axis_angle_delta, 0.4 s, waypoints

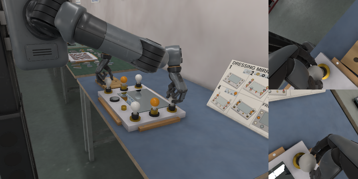R 600 -122 103, -20 35 -91, 26 -88 -40, 23, tips 6 26 121, 26 69 125, 6 61 122, -14 43 56. L 392 259 108, 40 -15 -90, 90 -12 42, 35, tips 18 -19 124, 26 -71 125, 6 -71 124, -14 -43 56. Base. Camera 19 -869 507, 41 84 -36, 90 -44 1

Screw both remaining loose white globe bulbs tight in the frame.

right position: 0.6 0.5 -0.1; rotation: 0.88 -0.48 0.03 0.5; gripper: 0.8; thumb: 1.2 1.0 -0.1; index: -0.1 -1.0 -0.2; middle: 0.0 -0.1 0.0; ring: 0.0 -0.1 0.1
left position: 0.2 -0.1 -0.2; rotation: 0.01 0.01 -1.00 39.4; gripper: 2.1; thumb: -0.1 -2.1 -0.5; index: -0.1 1.2 -0.3; middle: 0.0 0.9 -0.3; ring: 0.0 0.0 0.0
base: 0.0 0.0 0.0
